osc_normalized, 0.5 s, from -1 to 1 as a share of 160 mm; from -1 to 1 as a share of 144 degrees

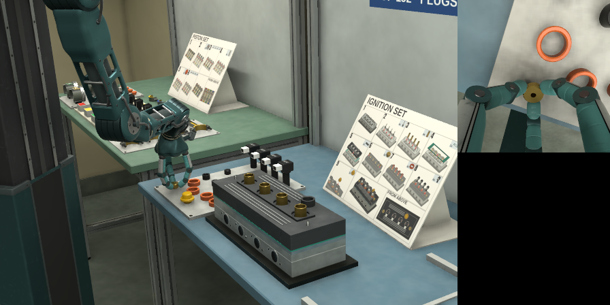R 50 416 24, 0 0 -100, 70 -72 0, 20, tips 0 -19 152, 15 9 152, -15 9 153. Base. Camera 909 -1139 715, -38 87 -33, 92 38 -6

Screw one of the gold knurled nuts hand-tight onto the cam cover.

[0.483, -0.276, 0.396, 0.005, -0.001, -0.045, 0.94, 0.000, 0.000, 0.000, 0.004, 0.008, 0.006, 0.000, 0.000, 0.000, 0.000, 0.000, 0.000]
